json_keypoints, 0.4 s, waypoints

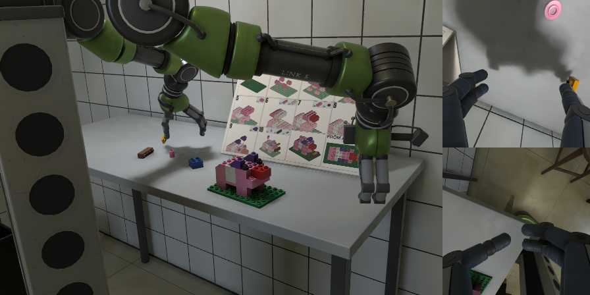R 367 -297 816, 0 0 -100, -66 -75 0, 14, tips 0 -16 129, 12 15 130, -12 15 130. L 359 383 795, 38 13 -92, -65 74 -17, 108, tips 0 76 145, 12 -50 146, -12 -50 146. Base. Camera -187 -724 1138, 49 81 -31, 85 -53 -6
{"right": {"points": [367.0, -297.0, 936.4, 378.1, -283.9, 816.4, 355.9, -309.2, 816.3], "thumb": [0.0, -15.8, 129.2], "index": [11.5, 15.3, 130.5], "middle": [-11.5, 14.7, 130.5]}, "left": {"points": [313.4, 368.3, 905.0, 317.6, 430.7, 784.2, 401.1, 336.0, 806.2], "thumb": [0.0, 75.5, 145.2], "index": [11.5, -50.0, 146.4], "middle": [-11.5, -49.6, 146.3]}, "base": [0.0, 0.0, 0.000]}

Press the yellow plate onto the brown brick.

{"right": {"points": [366.7, -298.1, 936.2, 377.7, -285.0, 816.3, 355.7, -310.1, 816.2], "thumb": [0.0, -14.9, 129.2], "index": [11.5, 15.2, 130.5], "middle": [-11.5, 14.6, 130.4]}, "left": {"points": [313.5, 368.5, 899.2, 324.2, 423.5, 780.0, 394.9, 343.5, 798.7], "thumb": [0.0, 75.6, 145.1], "index": [11.5, -28.7, 130.2], "middle": [-11.5, -28.6, 130.0]}, "base": [0.0, 0.1, 0.000]}
